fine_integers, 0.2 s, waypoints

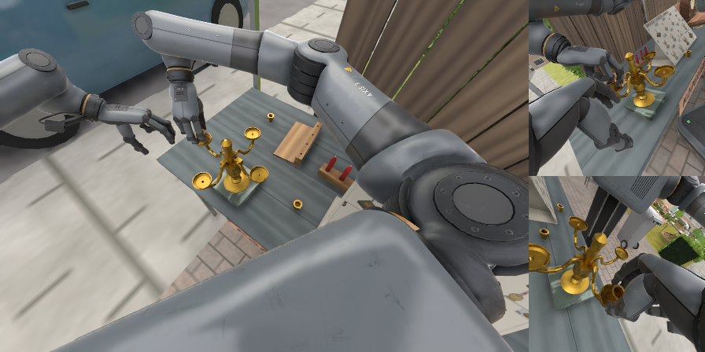R 542 -2 210, -3 -2 -100, -93 35 2, 33, tips 17 22 123, 26 72 125, 6 71 124, -13 40 67. L 553 128 205, -26 -19 -95, 0 98 -20, 67, tips 17 -5 124, 27 -88 125, 6 -88 125, -13 -41 67. Base. Head -23 59. Camera 113 -27 601, 47 -20 -86, -39 -92 0
54235,-183,21047,17628,-25536,11,3343,1712,2191,12335,2582,7224,12488,560,7143,12434,-1312,4040,6672,55334,12820,20497,-391,-28705,2837,6713,1683,-462,12372,2733,-8823,12501,560,-8828,12472,-1313,-4055,6666,0,0,0,-4000,10323

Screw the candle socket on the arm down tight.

54257,-168,21047,17607,-25537,87,3305,1754,2259,12336,2635,7223,12488,560,7156,12436,-1315,4051,6656,55331,12833,20495,-389,-28704,2842,6739,1715,-458,12377,2703,-8844,12500,560,-8814,12473,-1315,-4054,6676,6,0,-2,-3998,10323
